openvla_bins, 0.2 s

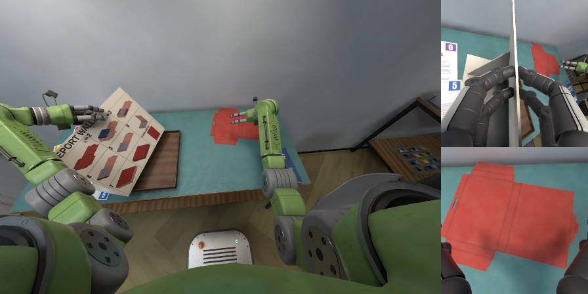R 165 -167 869, -12 -4 99, 99 -9 12, 126, tips 18 -101 127, 18 102 129, -18 102 129, -18 -102 129. L -505 -134 619, 53 -20 82, 82 -15 -56, 0, tips 18 7 146, 18 -5 145, -18 -5 145, -18 7 146. Base. Head -5 55. Camera 739, 0 -57 -82

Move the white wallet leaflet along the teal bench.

104 107 148 136 135 132 255 128 128 128 128 128 128 128 128 128 128 128 128 91 133 124 127 114 109 0 128 128 128 128 128 128 128 128 128 128 128 128 128 128 128 128 128
